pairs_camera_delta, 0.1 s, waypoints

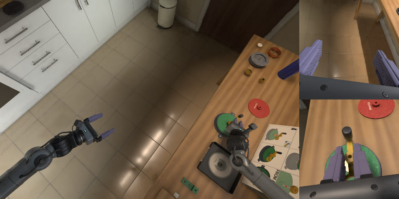R 506 129 825, 49 -39 78, 80 56 -23, 19. L -219 119 718, 66 -33 67, 66 68 -31, 94. Camera 930, 0 -37 -93

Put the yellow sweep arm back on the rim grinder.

R: position x=-6 y=-4 z=+3 rotation rx=+0.0 ry=-0.2 rz=-0.3 grip=-19 | L: position x=+1 y=+0 z=+0 rotation rx=+0.0 ry=+0.1 rz=+0.2
